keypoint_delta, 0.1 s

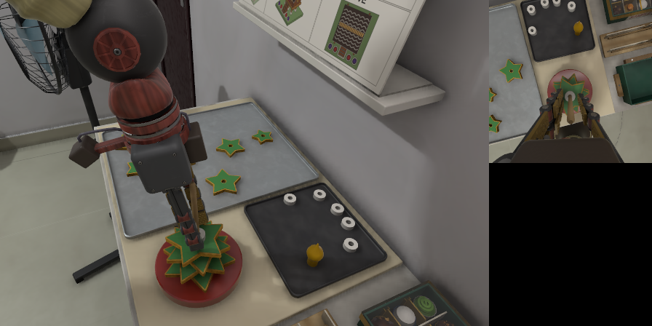R -59 379 294, 17 99 2, 22 -2 -97, 31. Camera 497, 3 65 76, 100 -4 0

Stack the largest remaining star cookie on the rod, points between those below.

R498493500
